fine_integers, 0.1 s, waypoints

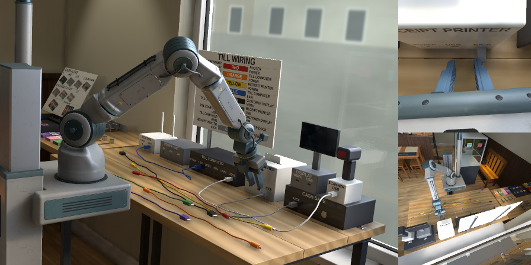R 620 -215 880, 47 5 -88, 10 -99 -1, 28. Base. Camera -694 -1531 1410, 61 77 -19, 79 -61 7
61963,-21546,87980,-30149,-1516,-7509,2788,0,0,0

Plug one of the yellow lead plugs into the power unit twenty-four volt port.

60230,-15271,89257,-29552,-3958,-7351,2788,0,0,6
